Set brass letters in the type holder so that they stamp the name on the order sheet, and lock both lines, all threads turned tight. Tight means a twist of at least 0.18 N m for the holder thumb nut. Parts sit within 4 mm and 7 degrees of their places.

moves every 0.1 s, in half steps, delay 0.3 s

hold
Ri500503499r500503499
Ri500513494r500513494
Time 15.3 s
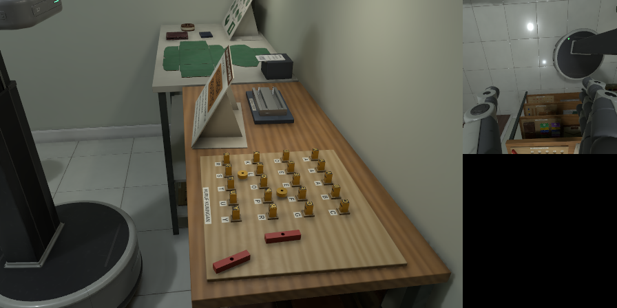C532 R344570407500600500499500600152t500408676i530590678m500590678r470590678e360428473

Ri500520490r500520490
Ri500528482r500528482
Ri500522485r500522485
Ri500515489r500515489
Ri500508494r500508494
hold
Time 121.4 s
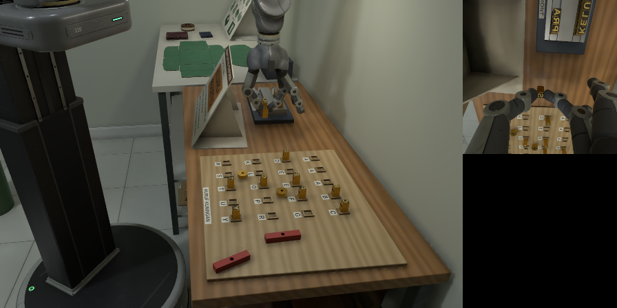C532 R527606502500600500600500509009t500484676i530598675m500516678r470598675e479453483

R506500599
R503500591
R505502579
R503504555
R502504532
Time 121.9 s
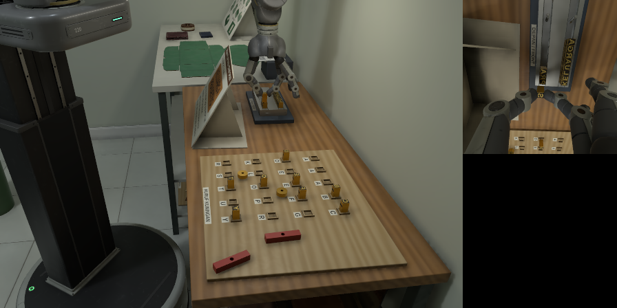C532 R529607530500600500600500509009t500484676i530595676m500516678r470595676e479457500

R500502513
hold
R500500500500502500500
hold
hold
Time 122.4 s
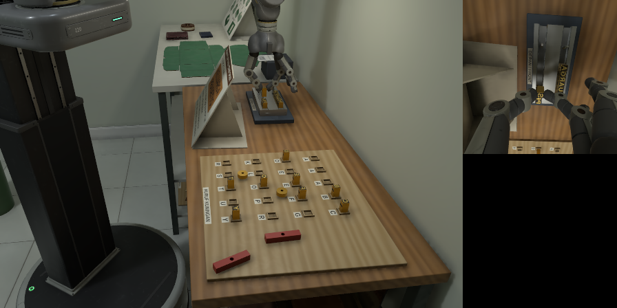C532 R530607541500600500600500509009t500484676i530594677m500516678r470594676e478460509

R496512498502498501500
R497524496501498503500
R497528496
R501524498
R498522499
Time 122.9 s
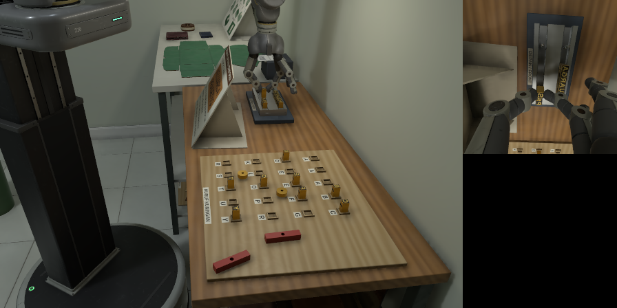C532 R530609541499600500600501509009t500484676i530594677m500516678r470594676e479461508

R499518497
R500512496
R500506496
R500504496
hold
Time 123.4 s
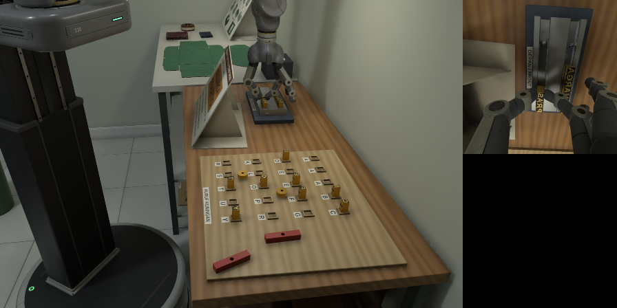C532 R530616540499600500600501509009t500484676i530594677m500516678r470594676e481466509

hold
Rt500508497m500486495
R499500497t500503499m500495498
Rt500499500m500501500
R500494496t500498500m500502500
R501476494t500497500m500503500
R502458487t500496500m500504500
R505462455t500492500i500515492m500506500r500515492
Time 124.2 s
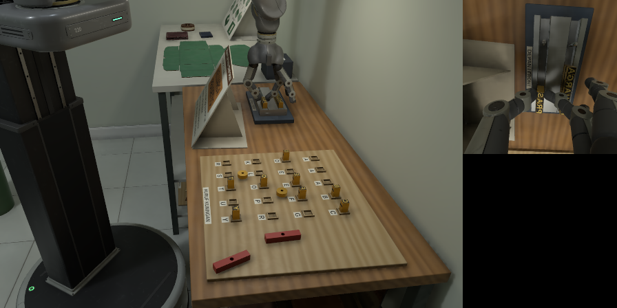C532 R530616540499600500600501509012t500483676i530594677m500518678r470594676e481467509

R511478416i500517491r500517491
R513494394t500494500i500517490r500517490
R513498390i500516489r500516489
R512498392i500514489r500514489
R512500392i500511491r500511491
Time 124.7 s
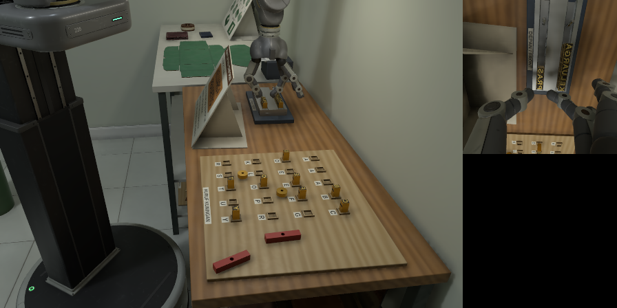C532 R531608527499600500600501509025t500476676i530607670m500524678r470607670e480460502

R513500390
R513500390i500503498r500503498
R512500392500498500500i500502499
R512500392
R514500393
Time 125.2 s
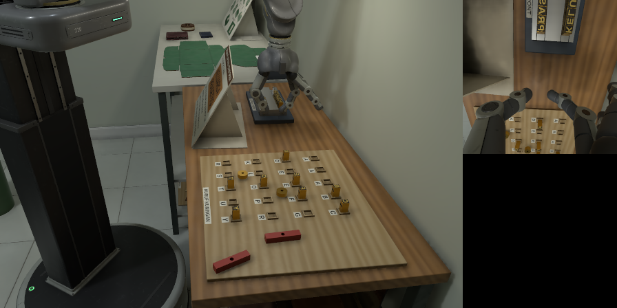C532 R535608497499600500600501509028t500473676i530623658m500524678r470623658e482458483

R514500393
R514500393
R512500392498500499500
R514500393
R512504396
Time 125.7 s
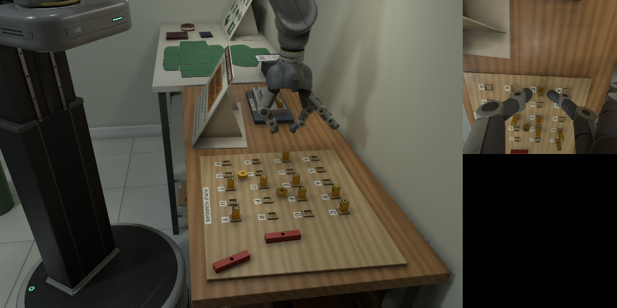C532 R538608467499600501600501510028t500473676i530625657m500525678r470624657e481459464

R511518407
R509530424
R505532455
R503526481499500497500
R502514496
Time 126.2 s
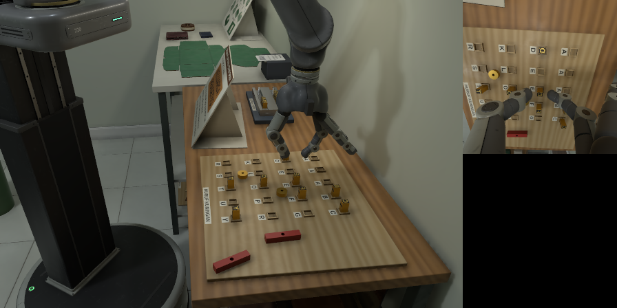C532 R541611439499600500600501510028t500473676i530625657m500525678r470624657e480464448

hold
R500500500
hold
R500502500t500505500m500496500
R500512500m500495500
R500524500t500505500m500495500
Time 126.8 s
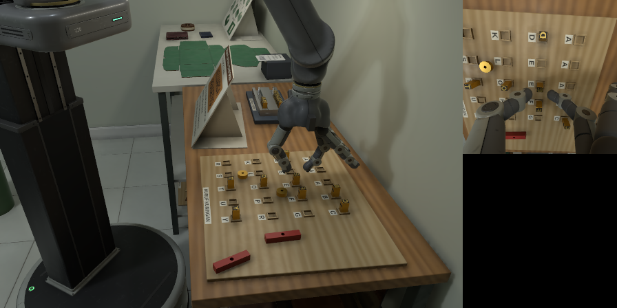C532 R542616435500600500600500510028t500473676i530625657m500525678r470624657e481470444

R500528500t500505500m500495500
R499524502t500505500m500495500
R499514502t500505500m500495500
R500506500t500505500m500495500
Rt500502499m500497499
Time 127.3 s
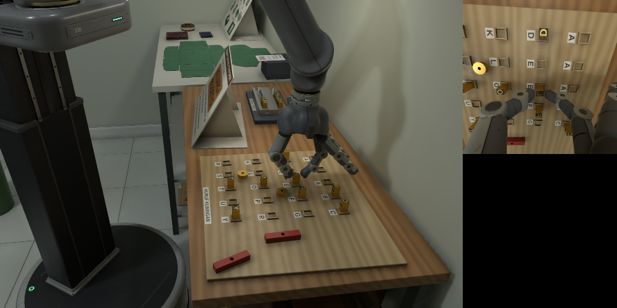C532 R542621435500600500600500510017t500479676i530625657m500519678r470624657e482473444

Rt500506497i500497502m500490496r500498502
Rt500510496i500493506m500484493r500494505
R500500500t500511495i500492507m500482492r500491508
R500488500t500511496i500492506r500491507e495494493
R499474502i500492506r500492506
R498450513i500492506r500492506
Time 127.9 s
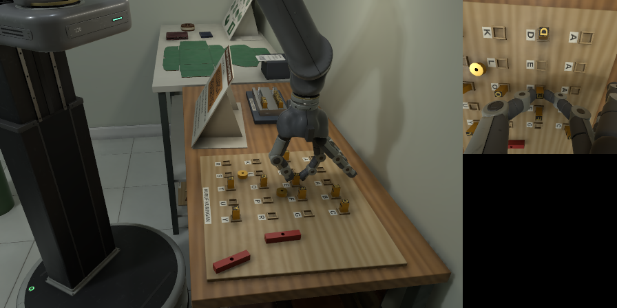C532 R542622435500600500600500510010t500482676i530622659m500516678r470623659e483474444

R496434530i500492505r500492505
R495442560i500492505r500492505
R490462587r500496502
R488480604i500494504r500495503
R489492606i500494503r500495503
